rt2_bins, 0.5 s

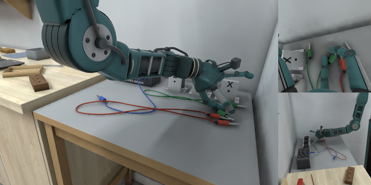R 461 -267 30, 18 -66 -73, -65 48 -59, 90, tips 0 -116 131, 19 11 152, -19 11 153. Base. Camera -91 -218 271, 84 38 -39, 42 -91 1

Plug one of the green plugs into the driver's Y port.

0 128 128 127 128 128 128 100 128 128 128 128 128 128 128 128 128 128 128 128
